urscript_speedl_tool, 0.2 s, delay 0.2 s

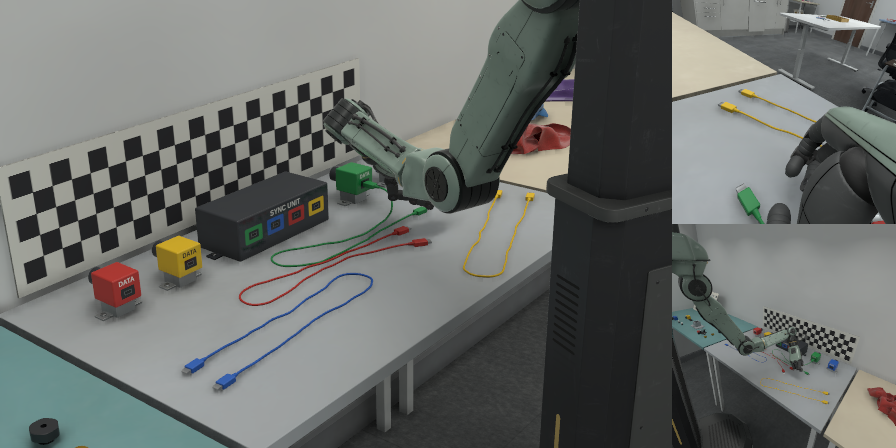R 148 703 1780, 9 91 41, 98 0 -21, 19, tips 22 30 129, 23 83 130, 8 52 89, -13 49 79. Base. Camera 744, -1 39 92, 100 3 0

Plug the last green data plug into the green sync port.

speedl(in_tool([0.029, 0.001, 0.096, 0.01, 0.00, -0.02]), a=5)
rq_move(210)
set_thumb([0.000, 0.000, 0.000])
set_index([0.000, 0.000, 0.000])
set_middle([0.000, 0.000, 0.000])
set_ring([0.000, 0.000, 0.000])
set_base([0.000, 0.000, 0.00])
